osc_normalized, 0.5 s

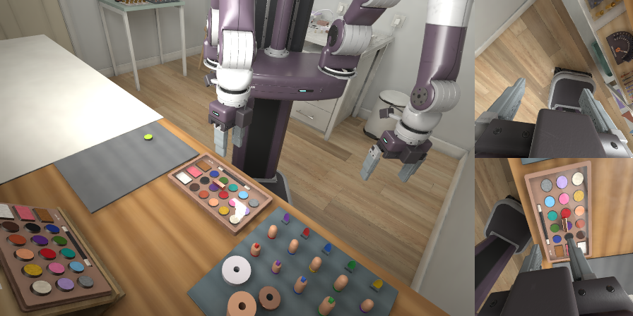R 407 -167 879, 0 0 -100, 73 -69 0, 45. L 430 238 825, 0 0 -100, 0 -100 0, 94. Base. Camera 901 -189 1265, -76 7 -65, 2 100 8

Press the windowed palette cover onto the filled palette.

done
